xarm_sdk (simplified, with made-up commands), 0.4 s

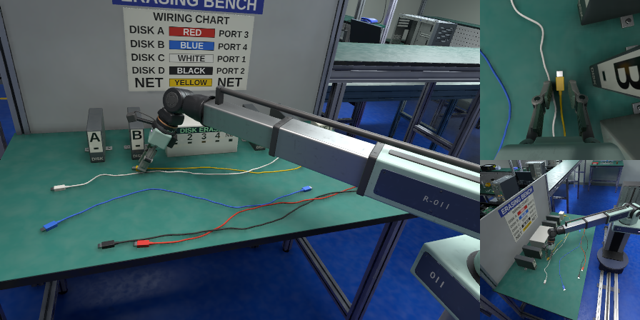R 686 -665 825, 46 -8 -89, -17 -99 0, 30. Base. Camera 737 226 1364, -33 -80 -50, -94 32 10
arm.set_servo_cartesian([686.0, -665.0, 825.2, -179.9, -27.6, -9.9])
arm.set_gripper_position(266)
base.move(0.0, 0.0, 0.0)

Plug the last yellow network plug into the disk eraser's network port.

arm.set_servo_cartesian([685.7, -665.0, 823.2, -179.9, -27.6, -9.9])
arm.set_gripper_position(0)
base.move(-0.1, 0.0, 0.0)
